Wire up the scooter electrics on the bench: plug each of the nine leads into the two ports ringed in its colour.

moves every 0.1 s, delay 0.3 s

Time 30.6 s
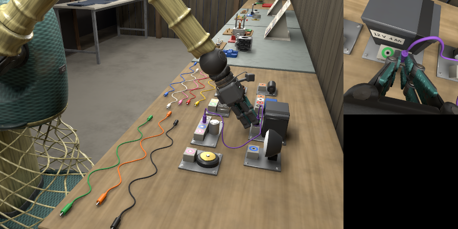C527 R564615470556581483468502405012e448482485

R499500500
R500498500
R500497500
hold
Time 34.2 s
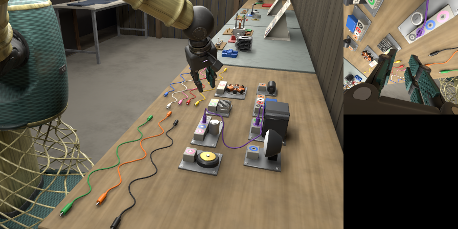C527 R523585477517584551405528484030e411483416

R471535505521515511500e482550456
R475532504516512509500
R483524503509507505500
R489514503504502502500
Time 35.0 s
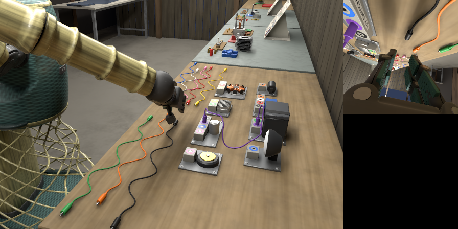C527 R502607481522557579404500527030e398513386

R500510501500501500492
R500520501
R501523500
R501520500
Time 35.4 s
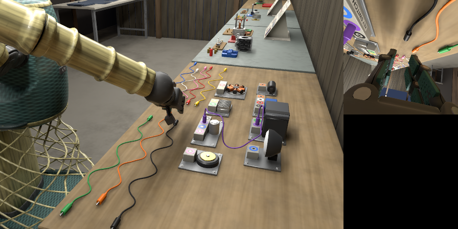C527 R502609481523557579404500528029e399513386

R500516501
R500511500
R500506500
R500503500500500500478
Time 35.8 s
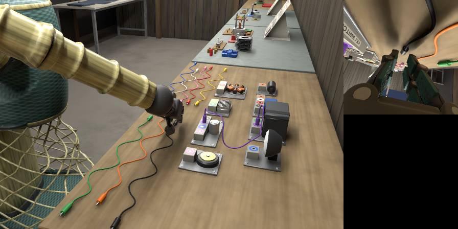C527 R502618481523557579404500528022e402518385

hold
hold
hold
R500500501499500500500
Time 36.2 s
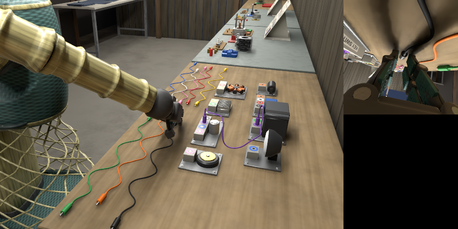C527 R502619481523557579404500528014e403519385

R500491501497499499500
R500479502494496498500e497477509
R500469503487490494500e500458522
R501466504480484490500
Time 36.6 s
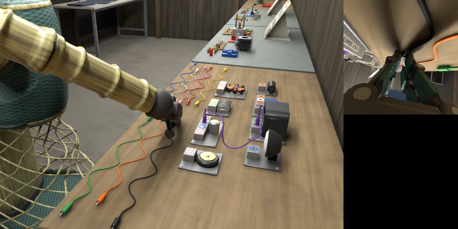C527 R502618481523558578404501528012e402518385

R503467505475481488500
R504468504473480487500
R505472504473479486500
R507474503473479486500
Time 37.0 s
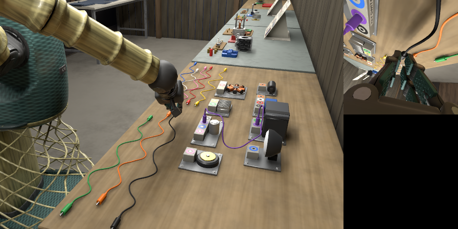C527 R503604483517574565402519505012e403496399

R510478502473480487500e502452559
R512481502472480487500e502457561
R514487500472479486500e504462564
R517492499473479486500
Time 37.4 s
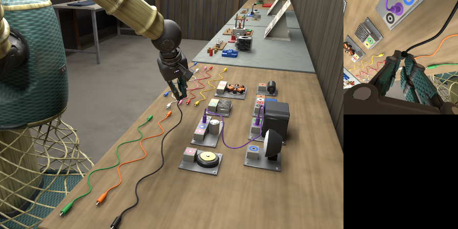C527 R506593484519591537412532465012e404472423

R519498498473479486500
R519502497473480486500e510477575
R515507497477483488500
R512510497482487491500
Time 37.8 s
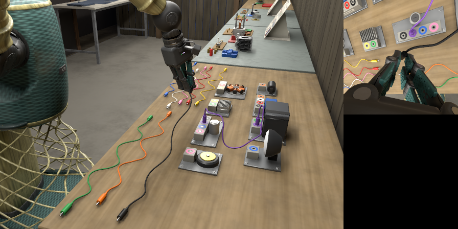C527 R512589484529595510432528432012e405461443

R511512497485488492500
R509513498487490493500
R506513499489492494500
R504514498490493495500
